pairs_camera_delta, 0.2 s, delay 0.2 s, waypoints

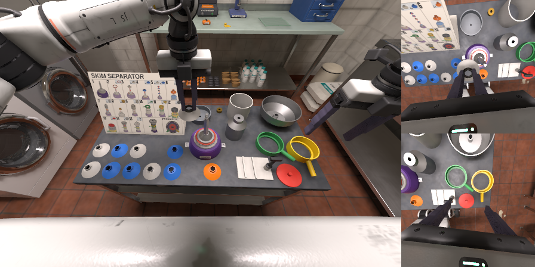R 399 -2 418, 0 58 81, 98 16 -12, 104. L -40 -93 451, 0 59 81, 100 -4 3, 25. Base. Camera 588, 0 -58 -81

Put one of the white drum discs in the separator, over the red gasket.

R: position x=+0 y=+0 z=+0 rotation rx=+0.4 ry=+0.3 rz=+0.1 | L: position x=+61 y=-8 z=+4 rotation rx=+0.5 ry=+1.7 rz=+2.4 grip=-6 | base forward=+0 left=+0 turn_left=+0.0
